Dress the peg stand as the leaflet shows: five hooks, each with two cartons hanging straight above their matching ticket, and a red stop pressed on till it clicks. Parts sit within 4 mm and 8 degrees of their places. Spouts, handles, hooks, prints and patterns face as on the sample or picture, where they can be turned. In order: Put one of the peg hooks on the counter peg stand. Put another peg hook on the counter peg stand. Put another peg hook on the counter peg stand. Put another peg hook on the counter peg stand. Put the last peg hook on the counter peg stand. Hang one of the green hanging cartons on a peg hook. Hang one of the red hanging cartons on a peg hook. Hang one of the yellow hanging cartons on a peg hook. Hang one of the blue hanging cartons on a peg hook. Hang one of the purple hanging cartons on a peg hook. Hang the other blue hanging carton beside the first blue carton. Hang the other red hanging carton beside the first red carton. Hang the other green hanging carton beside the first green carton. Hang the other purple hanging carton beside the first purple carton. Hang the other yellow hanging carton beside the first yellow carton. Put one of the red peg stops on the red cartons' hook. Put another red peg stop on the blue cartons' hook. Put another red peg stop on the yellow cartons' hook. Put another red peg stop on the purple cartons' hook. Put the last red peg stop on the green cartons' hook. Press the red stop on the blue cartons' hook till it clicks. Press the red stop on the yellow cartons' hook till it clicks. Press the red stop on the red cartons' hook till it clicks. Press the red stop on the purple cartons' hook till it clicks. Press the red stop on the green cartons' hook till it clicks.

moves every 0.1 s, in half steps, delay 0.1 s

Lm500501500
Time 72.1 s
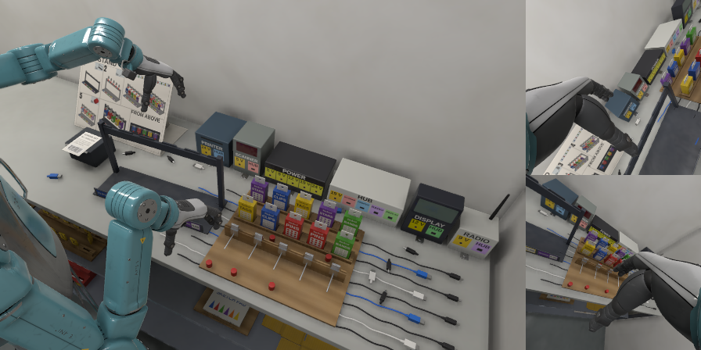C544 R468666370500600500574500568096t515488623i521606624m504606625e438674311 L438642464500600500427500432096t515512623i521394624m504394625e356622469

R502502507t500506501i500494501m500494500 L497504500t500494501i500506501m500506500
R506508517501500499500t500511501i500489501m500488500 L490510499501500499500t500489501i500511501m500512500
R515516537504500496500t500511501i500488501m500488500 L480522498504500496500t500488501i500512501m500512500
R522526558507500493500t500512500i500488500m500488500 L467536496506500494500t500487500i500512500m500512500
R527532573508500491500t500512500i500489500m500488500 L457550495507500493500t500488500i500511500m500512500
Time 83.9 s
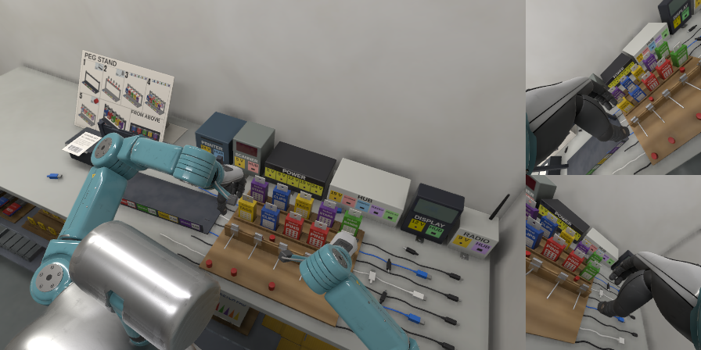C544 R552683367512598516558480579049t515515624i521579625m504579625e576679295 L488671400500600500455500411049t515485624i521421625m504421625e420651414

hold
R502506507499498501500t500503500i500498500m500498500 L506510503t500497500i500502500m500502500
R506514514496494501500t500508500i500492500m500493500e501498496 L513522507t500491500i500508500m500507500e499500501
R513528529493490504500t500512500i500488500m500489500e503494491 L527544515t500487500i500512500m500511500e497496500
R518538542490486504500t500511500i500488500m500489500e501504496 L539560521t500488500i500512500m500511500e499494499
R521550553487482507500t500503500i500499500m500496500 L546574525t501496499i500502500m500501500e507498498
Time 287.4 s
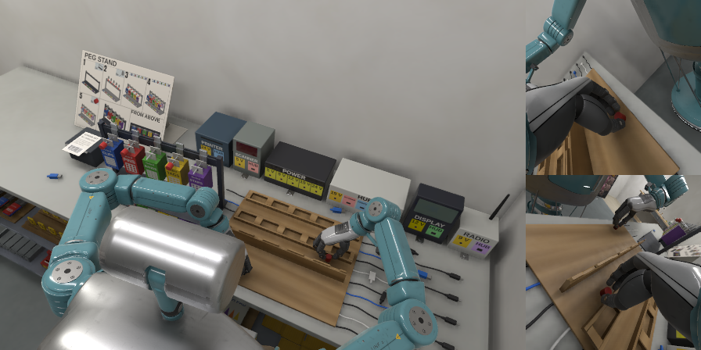C544 R559728401500600500401500511020t515529625i521563625m504564625e585690333 L489728387500600500416500554018t515470624i521436625m504436625e401683417

R500510500 L500510500
R500508500 L500506500
hold
L500502500
hold
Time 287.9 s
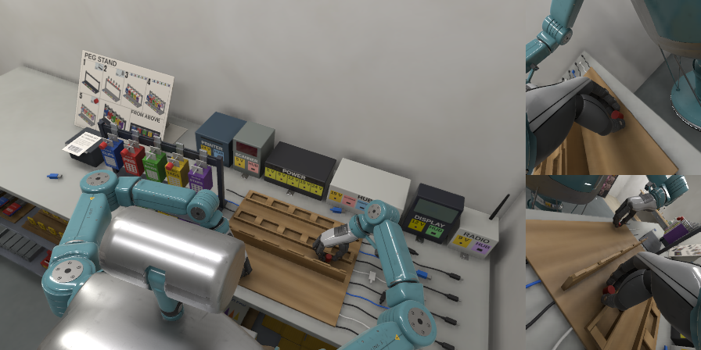C544 R559730401500600500401500511020t515529625i521563625m504564625e585691333 L489730387500600500416500554018t515470624i521436625m504436625e401684417

hold
Rt500504499i500498500m500499500 Lt500497500i500501500m500502500
Rt500507499i500495500m500496500 Lt500494500i500504500m500505500
Rt500506500 Lm500505500
Rt500499500i500499500m500496500 Lt500495500i500504500m500505500
Rm500496501 Lt500498499i500499500m500501499
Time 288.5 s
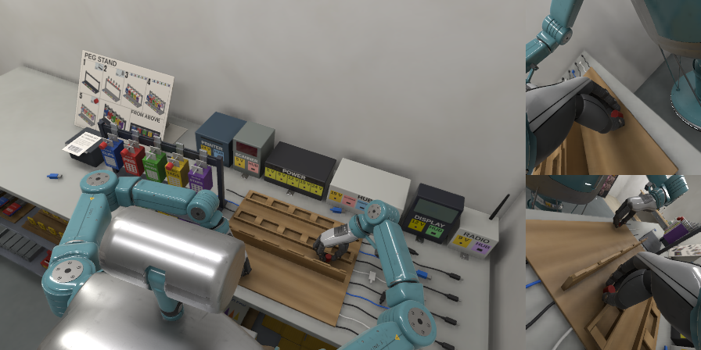C544 R559730401500600500401500511013t515533625i521561626m504561625e585691333 L489731387500600500416500554012t515466625i521439625m504440626e401684417

Rm500496500 Lt501494498i500502499m500502499
Rm500495500 Lt501490496i500504498m500503498
Rt500502500i500499500m500499500 Lt501489496i499506498m500504498
Rt500506499i500496499m500499499 Lm500505498
Rt500508498 Lt500494498i500503499m500504498
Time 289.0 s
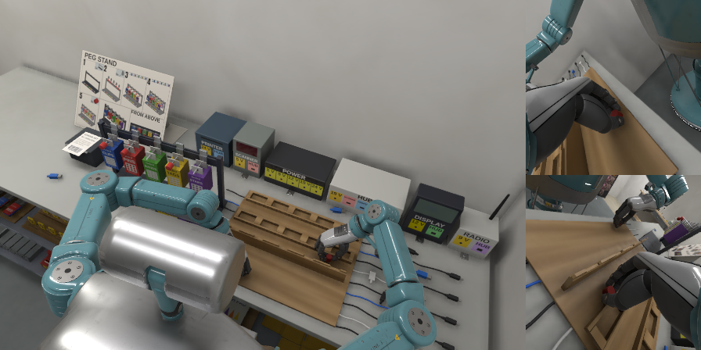C544 R559730401500600500401500511013t515531625i521560626m504557626e585691333 L489731387500600500416500554009t516464624i521439625m504440625e401684417

Rt500506498 Lt500495499
Rt500506498i500496499m500498499
Rt501506499m500497499 Lm501503499
hold
Rt500507498i499495498
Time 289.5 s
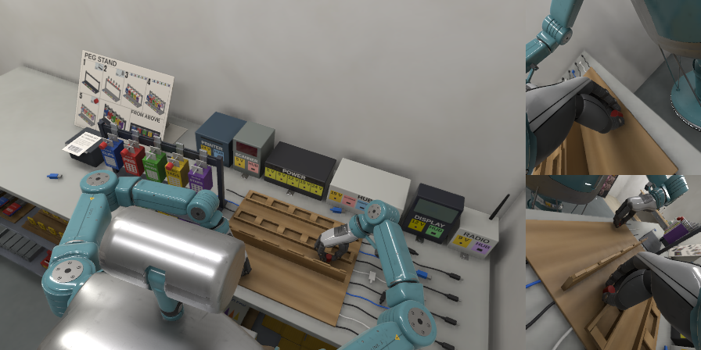C544 R559730401500600500401500511011t515533624i521560625m504558625e585691333 L489731387500600500416500554010t515465624i521440625m504440625e401684417

L500498500
R500494500 L500494500e499490501
R500488500 L500488500
R500474500 L500474500
R500458500 L500458500
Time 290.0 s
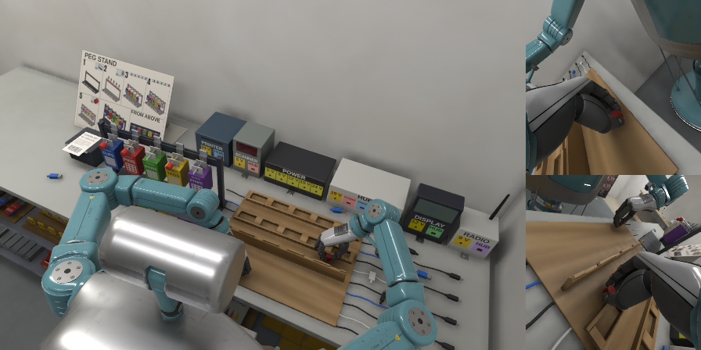C544 R559729401500600500401500511011t515533624i521559625m504557625e585690333 L489729387500600500416500554010t515465624i522440625m504440625e401682417

R499436501 L499438501501500499500
R496422501503500500500 L497422506503502497500
R490424504510504496500 L493422516508502491500
R485434510520508491500 L488432524517502486500e469464495
R476450516528512488500e515478481 L481448534522502480500
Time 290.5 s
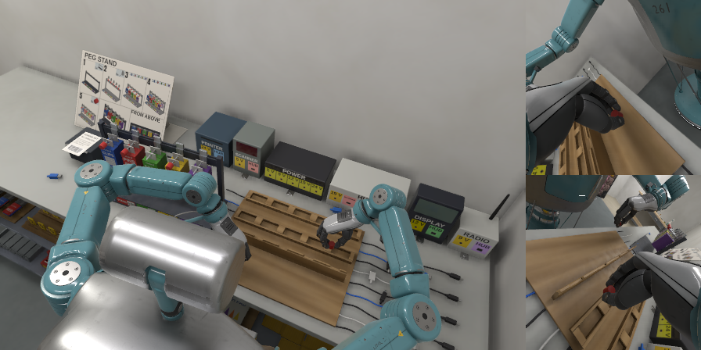C544 R558711402502600505401502513011t515533624i521559625m504557625e586683334 L489711390504600504416501555010t515465624i522440625m504440625e398673417

R471462519532514487500 L479460541526502476500
R469468520532514487500 L478466546528502474500
R469468523534514485500 L475466546529502473500
R469468523535514487500 L475466546529504473500
R468470522535514487500 L477468547529504473500
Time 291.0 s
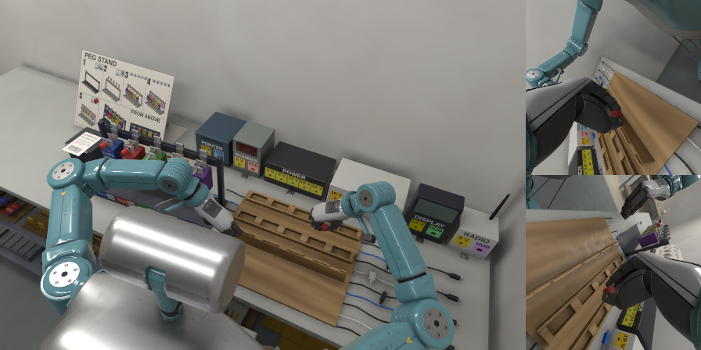C544 R551701409518593532404509527011t515533624i521559625m504557625e589680329 L484700402527592528418507557010t515465624i522440625m504440625e382673412

R471470522534514485500 L478470546529502473500
R471472522534514485500 L478470546528502474500
R471472522532514487500 L481472540525502477500
R472474520531514488500 L485476533521502481500
R479480516524510490500 L489486520514502488500
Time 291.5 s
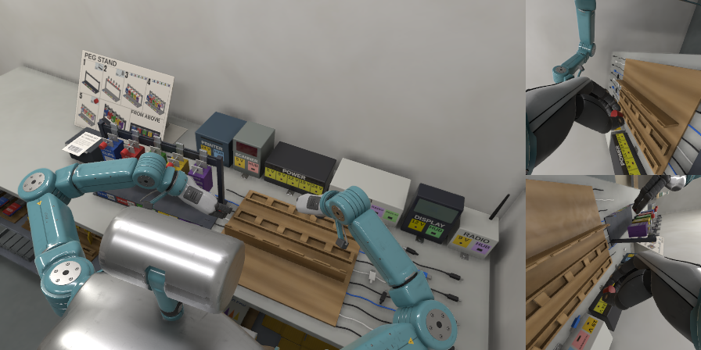C544 R544692416535576555410511542011t515533624i521559625m504557625e589679330 L479691414548574548422511562010t515465624i522440625m504440625e369675405

R486488509515504493500 L496494510
R493494504507502498500 L500500503501500499500
hold
R500500500500500500500
hold
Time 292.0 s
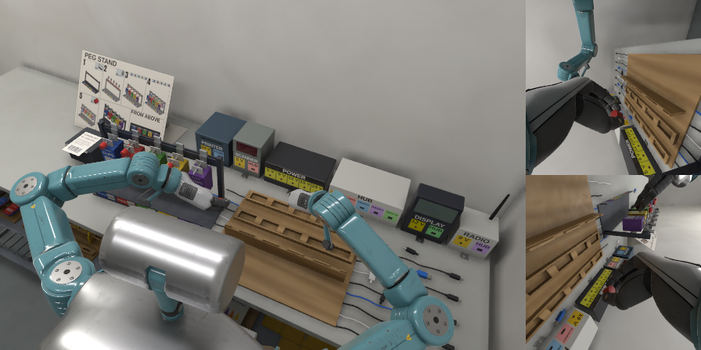C544 R541690418540569561412510546011t515533624i521559625m504557625e588679331 L478690416551570551423511563010t515465624i522440625m504440625e368676404

hold
hold
R503502500
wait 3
B499500503
B496500513
B491499528
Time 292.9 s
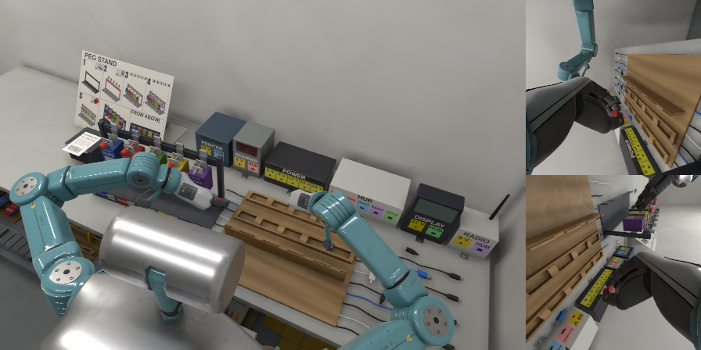C544 R541690418539569561412510546011t515533624i521559625m504557625e588679332 L477690416551570551422511562010t515465624i522440625m504440625e366676402

B487498543
B483498555
R500500500 B481498563
B479497569
B479496571
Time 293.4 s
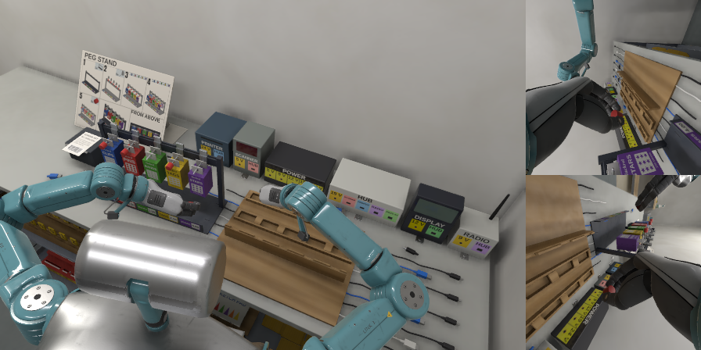C544 R513690424527569567405510528011t515533624i521559625m504557625e575679350 L451690410540570560412511546010t515465624i522440625m504440625e343676371

B480497568
B481497562
B484498553
B488498541
Lt499493498i499502500m500504498 B492499527
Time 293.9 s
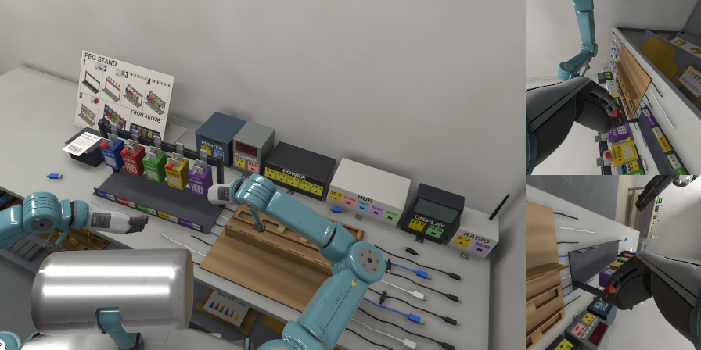C544 R480690423511569572401510505011t515533624i521559625m504557625e558679365 L423690395525569568404511524010t515465624i522440625m504440625e327676335

B497500512
hold
hold
hold
hold
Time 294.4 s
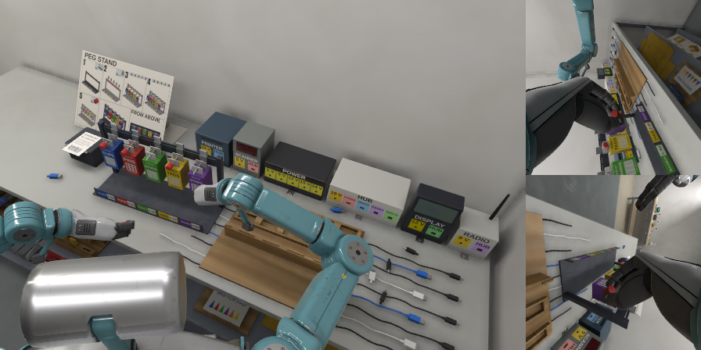C544 R475690423508569572401510502011t515533624i521559625m504557625e556679366 L419690393523570568403511521010t515465624i521439625m504440625e326676332

hold
hold
R496500501506502500500 L499500510504500499500
R489498500511504500500 L499500521511500497500
R480498500518508501500 L498500540520502494500
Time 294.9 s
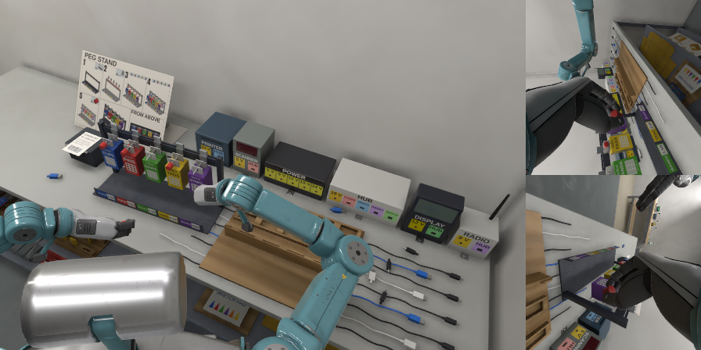C544 R474690423509566575401510504011t515533624i521559625m504557625e556680366 L419690395523567571403511521010t515465624i521439625m504440625e326677332

R473498502528512502500 L495498557527502492500
R468498505534512502500 L494498567534502491500
R465498505535514504500 L493498571537502491500
R463496503537514502500 L494498572537502491500
R466496503537514502500t499506498 L496498574535502490500t500492498i500504499
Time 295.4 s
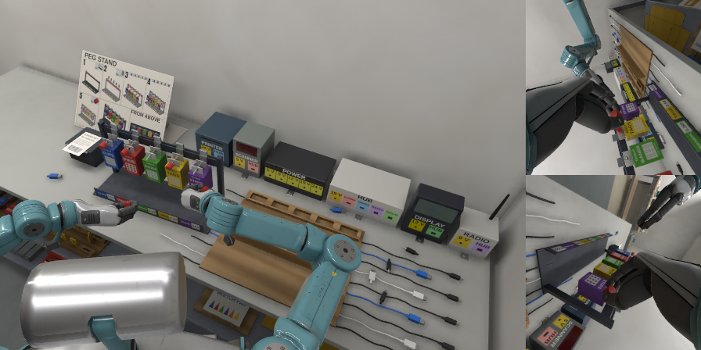C544 R466688425518542589402505518011t515533624i521559625m504557625e549685370 L418688413529542586404512527010t515465624i521439625m504440625e328683334

R468496505537514502500 L496498574537502488500
R466498506537514502500 L494500575538502489500t501490497i500505498m500505498
R463496506537514502500t500507498 L494500575537502491500
R465498508535514504500t500508498 L494500575537502491500
R472498512534514502500 L497500572532500492500t500492497i500503499e560574533
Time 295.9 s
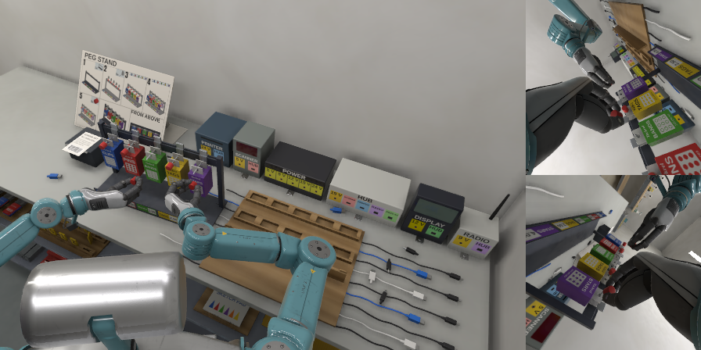C544 R457686427530512595405495530011t514533624i521559625m504558625e536694373 L417687433535509593407512533009t515465624i521440625m504440625e338701341

R479500516528510502500t501509498i500495499m500497499 L501504568528500494500t500491497i500504499e563558533
R492504526518506501500 L507504556518500495500t500493498
R503508531508504500500i500494498e500500500 L512508545510500498500t500494499i500503500m500504499
R509506528504502499500 L510506530t500494498i499503499
R507504518 L507504518t500493498
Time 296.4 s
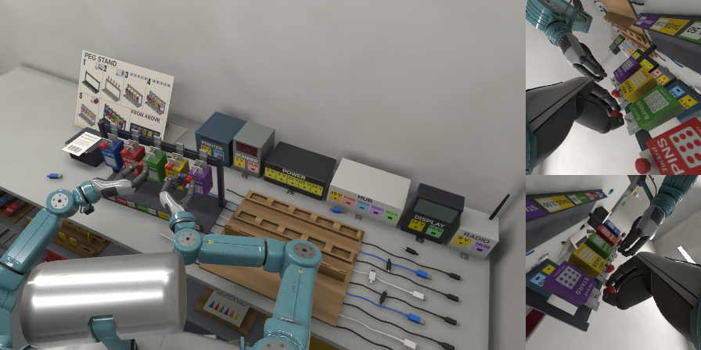C544 R456687433536498593407490535010t514533624i521559625m504558625e532697374 L419688447535494593407511536010t515465624i521440625m504440626e351710349

R503502508t500507498i500495498 L503502508500498500500
Rt500506499i500496499
hold
Ri499496499
Rt501507498
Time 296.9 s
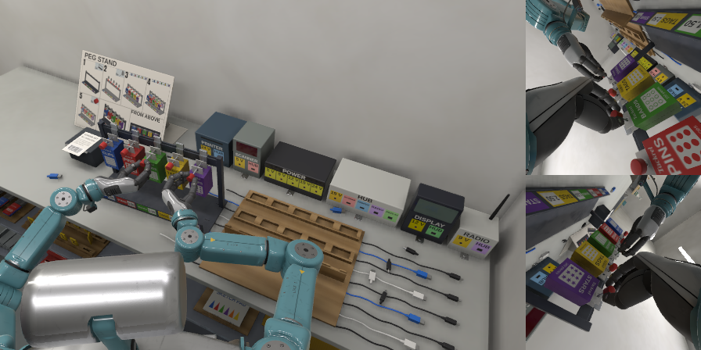C544 R456687434535498594407490535011t514533625i522559625m504557625e533697374 L419688448534494594407511535010t515465624i521440625m504440626e352710350

hold
R501502501
R500502503503498500500 L500500503500502500500
R501504504 L500500506
R503504506504500499500 L502498507503502500500
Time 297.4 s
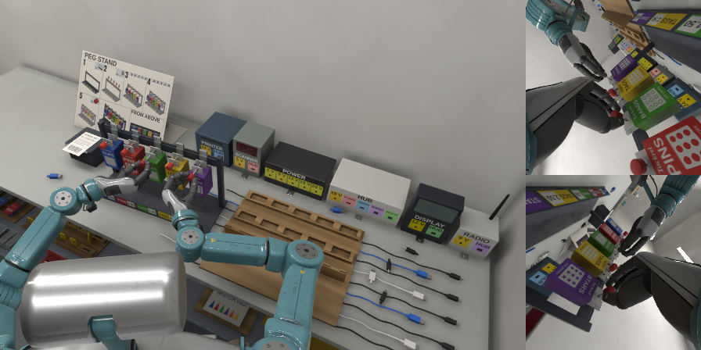C544 R456688434534497594407489534010t515533624i521559625m504557625e533697373 L419688448535495593407511536010t515465624i521440625m504440626e353710350

R503502506 L502498507
R503502506 L502500507
R503500508 L502500510
R504500510 L503500508
R506500511 L503498508
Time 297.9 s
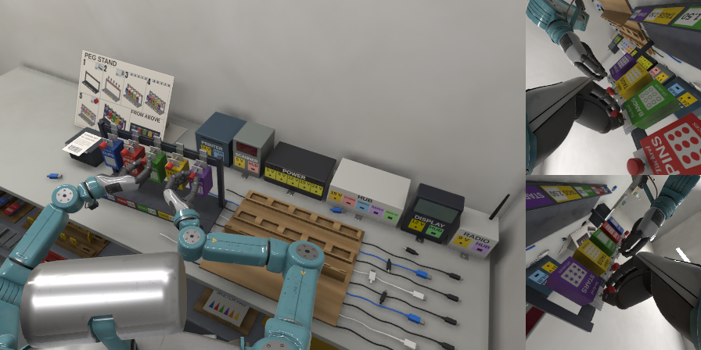C544 R457688436535495594407490534010t515533624i521559625m504557625e534697373 L420688451536493593407510536010t515465624i521440625m504440626e355710352

R504500510 L503500508
R503500508 L503500508
R502500507
R503500506 L500500503
hold
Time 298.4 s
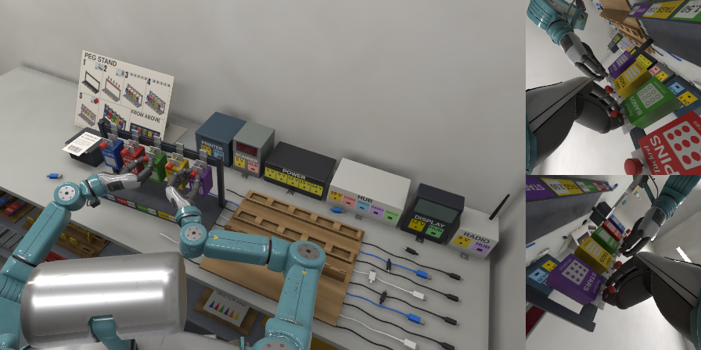C544 R458688438535495594407490534010t515533624i521559625m504557625e534697373 L421688452536493593407510536010t515465624i521440625m504440626e356710353

hold
Rt500507498i500495498
Rt500509497i500494498
Rm501496498
Rt500506498i499496499m501497499 L500502503
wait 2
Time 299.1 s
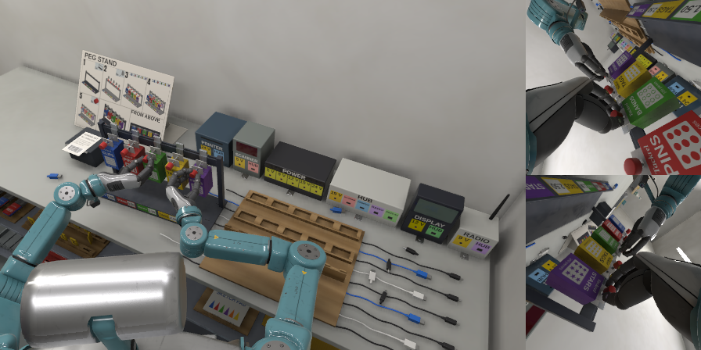C544 R458688438535495594407490534010t514533624i521559625m504558625e534697373 L420688452536493593407510536010t515465624i521440625m504440626e356710353

Rt500505499i500497499m500498499 Lt500495499i500502500
Rt500502500i500499500m500499500 Lt500498500i500501500m500501500
Rt500499500i500501500m500501500 Lt500501500i500499500m500499500
Rt500499500 Lt500501500m500498500
Rt500498500i500502500m500502500 Lt500502500i500498500m500498500
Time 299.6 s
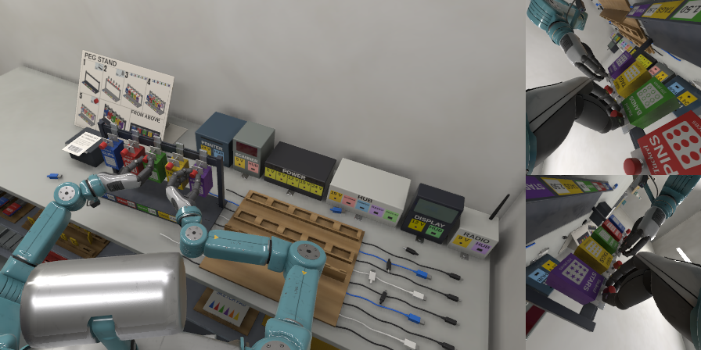C544 R458688438535495594407490534012t514532624i521560625m504559626e534697373 L420688452536493593407510536012t514466625i521439625m503439626e356710353

Rt500498500i500503500m500503500 Lt500503500i500497500m500498500
Rt500496500i500505500m500507500 Lt500504500i500496500m500496500
Rt501497500m500508499
Rm500505500 Lt500503500i500499500
Rm500501500 Lt501502500
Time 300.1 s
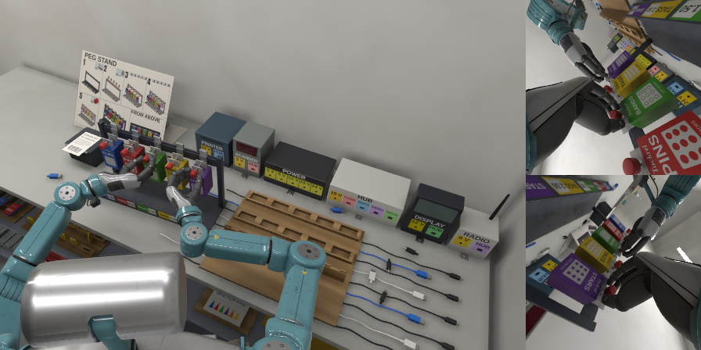C544 R458688438535495594407490534023t515528624i521565625m504566625e535697373 L420688452536493593407510536021t514470625i521434625m503434626e357710353

R499500499
R497500494 L498500493
R494500486 L494500486t500501500i500499501
R490498470 L485496472499500499500
R488496458497502503500 L477488458497498497500
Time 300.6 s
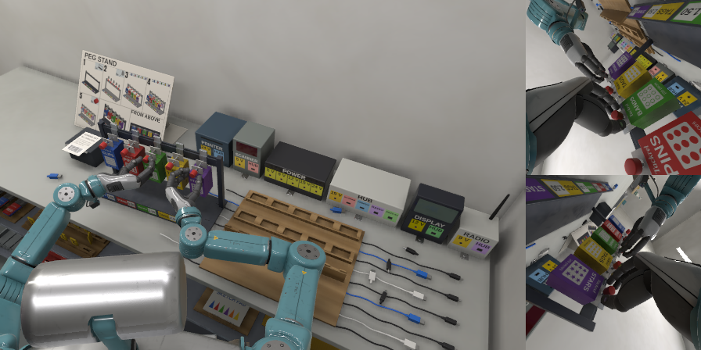C544 R457688436535495594407490534023t515528624i521566625m504566625e534698373 L420688450536494593407510536023t515472624i521434626m503434626e354710351

R495488462493506510500 L461470457491494494500e441480463
R505480474486510517500 L447448466486488489500e434458464
R517472488481514523500 L436426477481484485500i500500499m501500499e433436469
R524466498479516527500 L430416486480482483500e437420473
R527464504478516529500 L429412490478480482500
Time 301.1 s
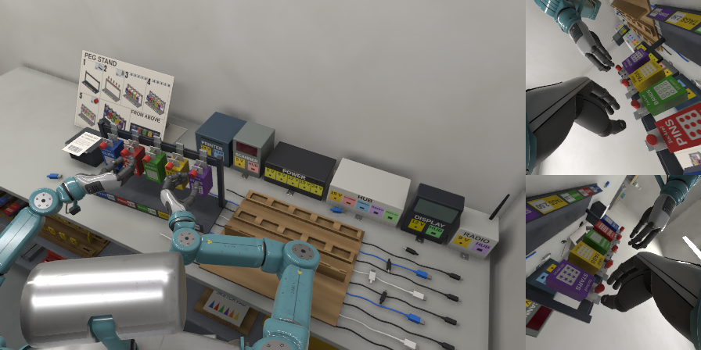C544 R459683429542511590412481543023t515528624i521566625m504566625e529697374 L406675442526502597406522525023t515472624i521434625m504434625e337698342

R528464505478516529500e486480509 L428412491478480482500
R530464504478518529500 L428410491477480481500
R530464504478518529500 L428410491477480481500
R530466504476516527500 L426410490477480481500
R528464505476516527500 L428412491476480482500
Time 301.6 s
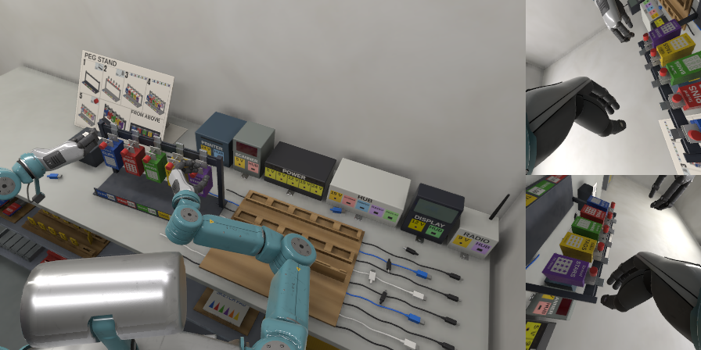C544 R467675430548540578426470561023t515528624i521566625m504566625e526693376 L386652440509519598408540501023t515472624i521434625m504434625e327675334

R530466507478516529500 L432416493477480483500e494440483
R528468505481516526500 L439426494481482485500e500450492
R524474504483514520500 L457448495488488489500e501468496
R514480503489510514500 L477470498493494493500
R507492501 L492490500
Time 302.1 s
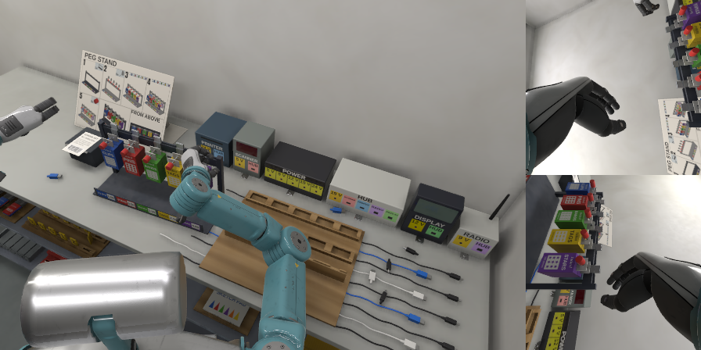C544 R474668430545564562443468575023t515528624i521566625m504566625e522688378 L371635438499534594415550481023t515472624i521434625m504434625e327664332

R504496501499502501500
hold
hold
hold
hold
B502505496
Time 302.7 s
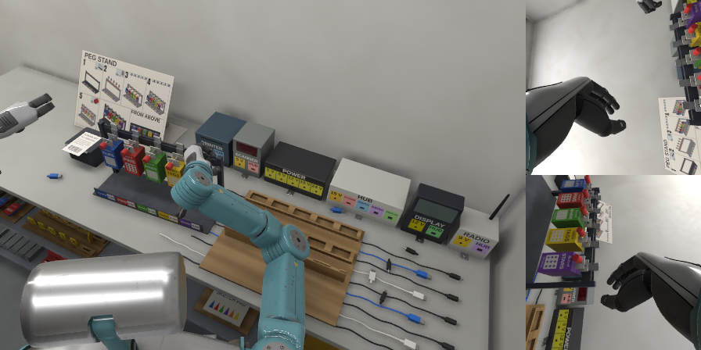C544 R474667430545566560444468577023t515528624i521566625m504566625e522687378 L370634438498535594416550480023t515472624i521434625m504434625e327664332

B504514491
B507524484
B510533478
B513542473
B515549468
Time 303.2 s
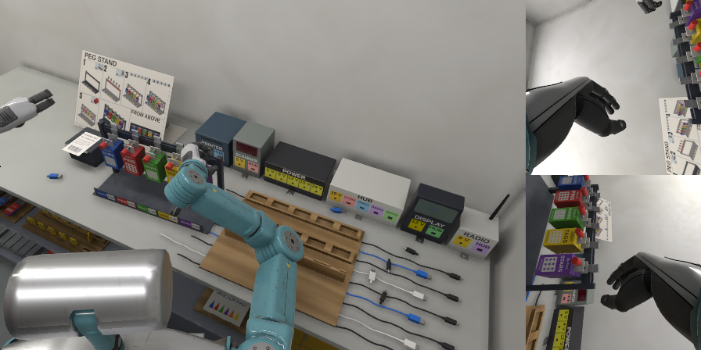C544 R471667432548566558449468579023t515528624i521566625m504566625e514687377 L368634445503534594415550485023t515472624i521434625m504434625e317664344

B518554464
B519559461
B520562458
B521563457
R499500501 B521563458
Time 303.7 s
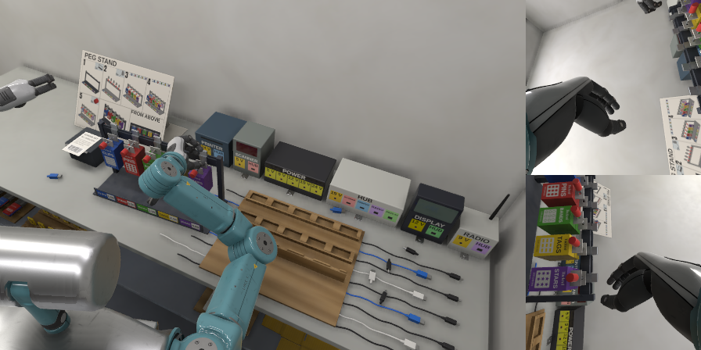C544 R462667437556565550461468586023t515528624i521566625m504566625e496687377 L361634466517534592414550497023t515472624i521434625m504434625e296664374

B520562459
B519559460
B518555463
B516549467
B513542472
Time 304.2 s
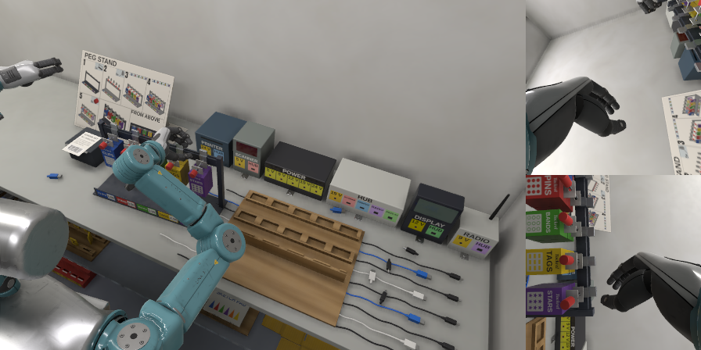C544 R453667445563565541474468591023t515528624i521566625m504566625e479687379 L359634488531535589414550510023t515472624i521434625m504434625e280664406

B511534477
B508525483
B505515490
B501506496
hold
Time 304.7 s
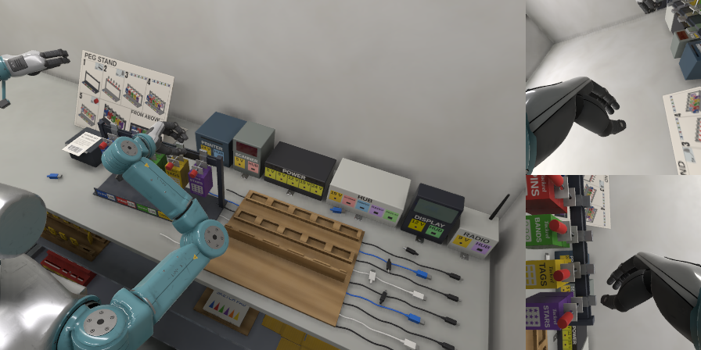C544 R450668449566565537480468593023t515528624i521566625m504566625e472687381 L358634498537535586415550516023t515472624i521434625m504434625e276664418

hold
hold
hold
hold
hold
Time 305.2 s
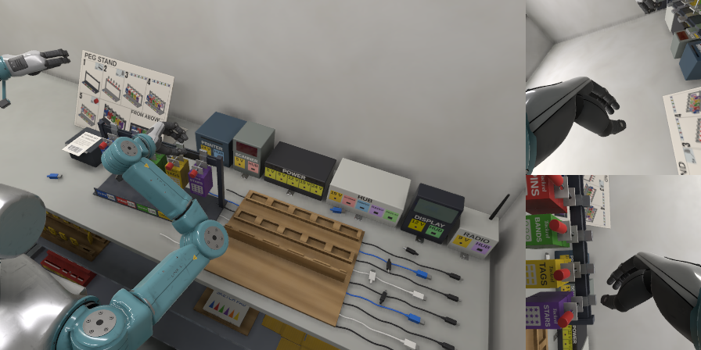C544 R450667448566565537480468593023t515528624i521566625m504566625e473687381 L359634497537534586415550516023t515472624i521434625m504434625e276664418

R500500500500500503500t500494500i500505500m500505500 L504504499496498499500t500506500i500494500m500494500
R499500501499502504500t500489500i500511500m500511500 L508508494490494499500t500512500i500489500m500489500
R497500503497504509500t500484500i500516500m500515500 L517516488483488497500t500516500i500484500m500484500
R496500504496506513500t500482500i500518500m500517500e494484506 L522522485476482496500t500518500i500483501m500483501
R496500507495508517500t500482500i500518500m500518500e499474504 L528526483470478496500t500518500i500482500m500482500
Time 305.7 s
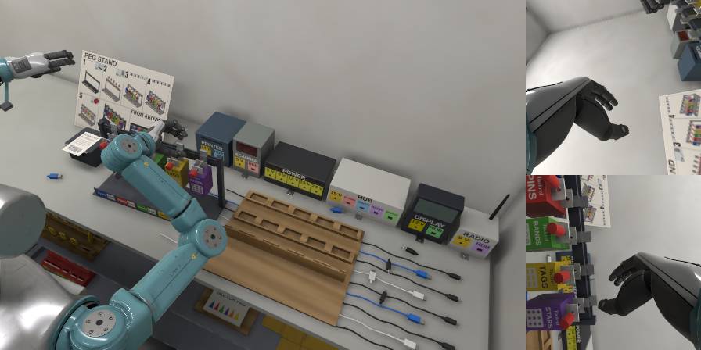C544 R450668449563570534485468594054t515513624i521582626m504582626e471686382 L361638495530544584415553503055t515488625i521417625m504418625e276661418

R497500509495510520500t500482500i500517500m500518500e499470504 L529526481469478495500t500519500i500482500m500482500
R494500509495510523500t500483499i500516499m500517500e497472506 L528526483470478493500t500517499i500487500m500484500
R493500507495510523500i500510499e499472504 L527528484469478495500i500491499
R494500509495510523500e496472504 L528528485469476495500i500496499
R496498507495512523500i500501500e499472501 L529526484469476495500
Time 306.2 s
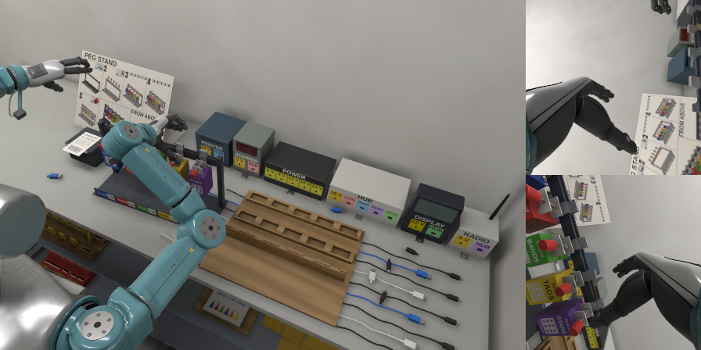C544 R448668450550583525500472596096t515490624i521604625m504604626e471678383 L368646490516566574420553471096t515510624i521399626m504396626e282657421

R496500507495512523500e499474501 L528528483469478495500
R496500507495510523500e500476500 L528528483469478495500
R494500509495510523500e500476500 L529528484469478495500
R497500509495510523500e501476499 L529528484469478495500
R497502509493510524500e501476499 L527530484469478495500
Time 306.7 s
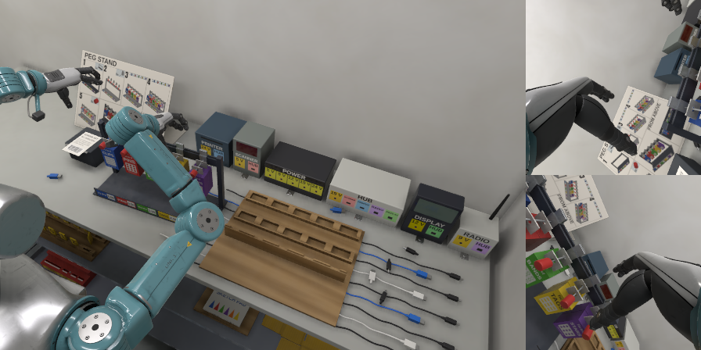C544 R446669452534593516515478596096t515490624i521604625m504604626e471672383 L375654485506584554432543441096t515510623i521399626m504396626e292653425

R496500507493510524500e503478497 L527528484469478495500
R496500507495510523500e503478497 L527528487470478496500
R497500509495510523500e500480497 L528530485470478496500
R497502509495510523500e501480496 L527530484469478495500
R494502509496510521500e500482497 L525530485469478495500
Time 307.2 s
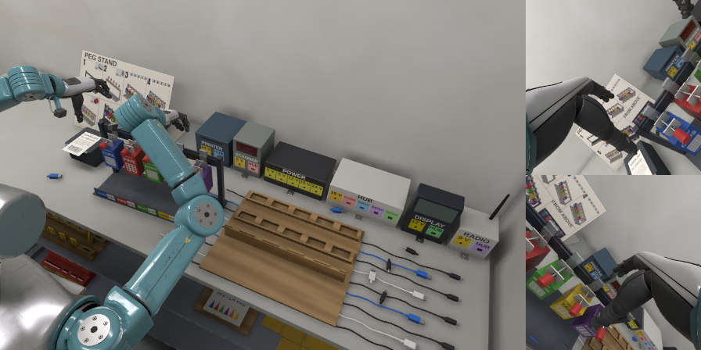C544 R444669454514599508528488595096t515490624i521604625m504604626e471666382 L382662480501596529448526419096t515510623i521399626m504396626e303649428

R496508507496510518500e503490497 L527530487470478496500
R497512506496508516500e504496499 L525532488472478495500
R499514501497506511500e504504499 L520534488476482496500
R499514501499502507500 L514532491483488497500
R499510501 L507524496490494499500
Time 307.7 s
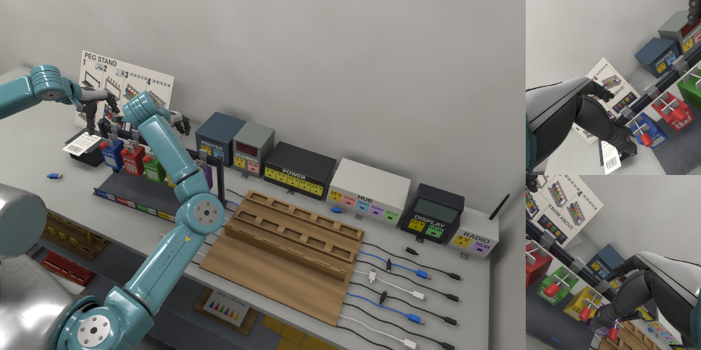C544 R443672455502600505535495594096t515490624i521604625m504604626e471665382 L388671476502600507464507407096t515510623i521399626m504396626e312650430

R500508500 L504520499
R500506500
hold
hold
hold
R501506501 L500508500
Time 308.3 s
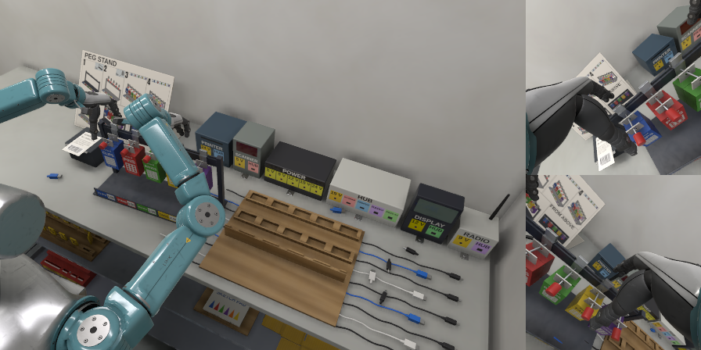C544 R443673455502600505535495594096t515490624i521604625m504604626e472666382 L388673476502600505464505407096t515510623i521399626m504396626e313651430

R500516500500502500500 L499518499
R500530500 L497530500500498500500
R500538500 L499538501
R500540500 L500540500
R500536500 L500536500
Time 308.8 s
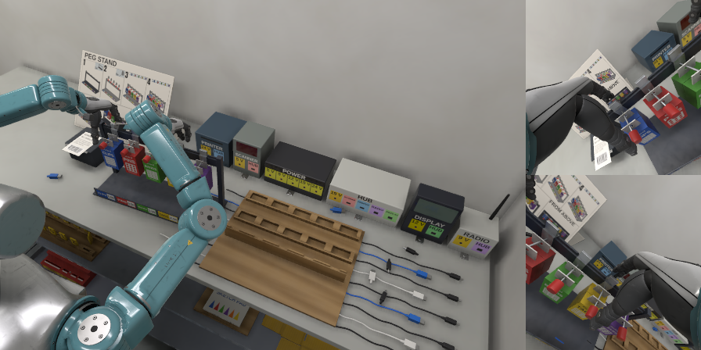C544 R443680455502600505536495593096t515490624i521604625m504604626e473671381 L388680476502600505465505406096t515510623i521399626m504396626e311655431

R500526500 L500524500501500499500
R500516500 L501516499
R500508500
hold
hold
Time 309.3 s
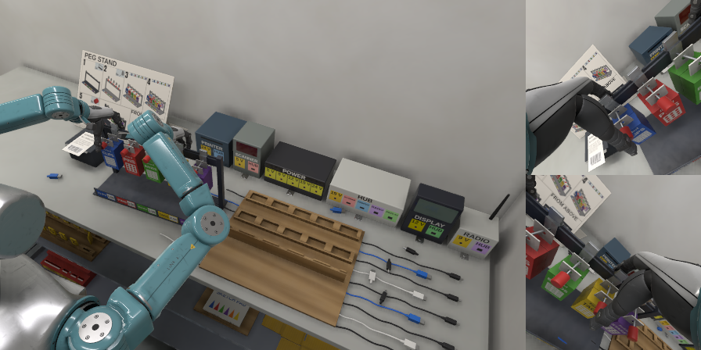C544 R443685455502600505536495593096t515490624i521604625m504604626e474674381 L388685476502600505465506406096t515510623i521399626m504396626e310657432

hold
hold
R500498500
L499498499
hold
hold
